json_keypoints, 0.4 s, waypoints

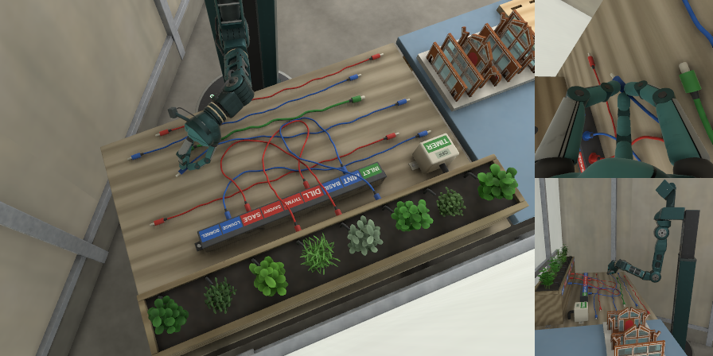R 517 -91 61, 55 -47 -70, -53 45 -72, 6, tips 0 -15 153, 9 5 152, -9 5 152. Base. Camera 938 197 1057, -36 -6 -93, -6 100 -4
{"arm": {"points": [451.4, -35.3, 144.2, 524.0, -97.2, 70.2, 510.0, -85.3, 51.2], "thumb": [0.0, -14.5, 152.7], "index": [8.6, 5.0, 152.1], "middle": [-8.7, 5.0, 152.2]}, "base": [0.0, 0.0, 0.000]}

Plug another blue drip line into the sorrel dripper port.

{"arm": {"points": [447.2, -11.2, 165.8, 551.0, -58.4, 126.8, 544.4, -53.4, 108.6], "thumb": [0.0, -14.7, 151.8], "index": [-4.0, -1.8, 144.8], "middle": [4.0, -1.8, 144.9]}, "base": [-0.1, 0.0, 0.000]}
